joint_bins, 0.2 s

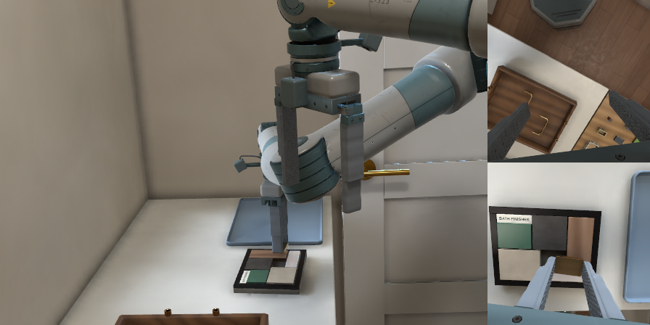R joints 72 -3 103 119 113 87 -72, 344 -562 61, 0 -1 -100, -72 -69 0, 43. L joints 107 9 -89 82 107 -95 75, 601 -42 398, 0 0 -100, 0 100 0, 128. Torso joints 772. Base. Camera 1104 654 706, -46 -84 -29, -86 50 -7

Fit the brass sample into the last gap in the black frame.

126 121 128 127 130 126 125 70 128 128 128 128 128 128 128 255 128 128 128 128
